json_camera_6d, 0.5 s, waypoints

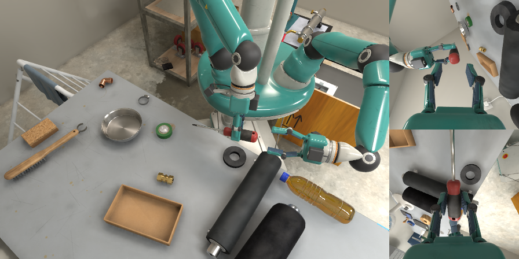R 128 8 774, 0 82 58, 33 -55 77, 32. L 230 33 748, -94 -19 27, -8 92 38, 54. Camera 814, 0 -57 -82
{"right": {"position": [0.128, 0.008, 0.774], "rotation": [-0.944, -0.192, 0.269, 0.331, -0.545, 0.770], "gripper": 0.032}, "left": {"position": [0.230, 0.033, 0.748], "rotation": [0.319, -0.341, 0.884, -0.079, 0.920, 0.384], "gripper": 0.054}}

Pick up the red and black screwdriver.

{"right": {"position": [0.128, 0.008, 0.774], "rotation": [-0.944, -0.190, 0.270, 0.330, -0.544, 0.771], "gripper": 0.000}, "left": {"position": [0.204, 0.028, 0.755], "rotation": [0.319, -0.341, 0.884, -0.079, 0.920, 0.383], "gripper": 0.054}}
